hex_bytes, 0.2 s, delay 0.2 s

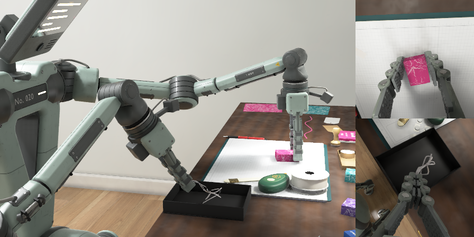R 10 362 936, 49 82 30, 52 0 -85, 0. L 308 389 1225, 5 100 0, -9 0 -100, 42. Camera 422, 0 24 97, 100 2 0

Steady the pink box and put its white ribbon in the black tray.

7DF7E78678008007FFFFF8007FE8008008007FFA95
